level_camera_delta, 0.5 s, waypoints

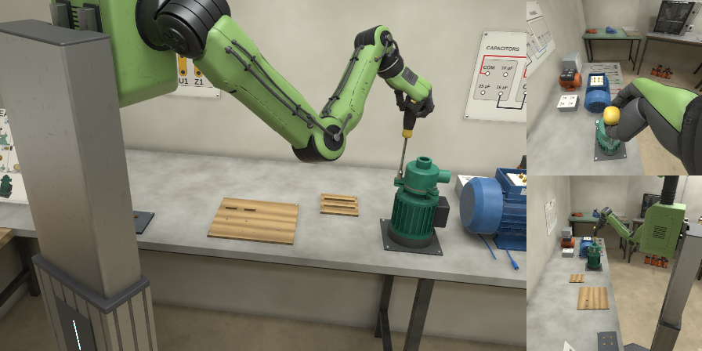R 385 383 1127, 16 87 46, 87 9 -48, 26, tips 14 26 124, 24 67 125, 5 67 125, -10 42 56. Base. Camera 767, 1 46 89, 100 -2 0

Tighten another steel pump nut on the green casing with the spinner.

R499501501515505491486t503520494i499491497m500491497r500502500 B500500500
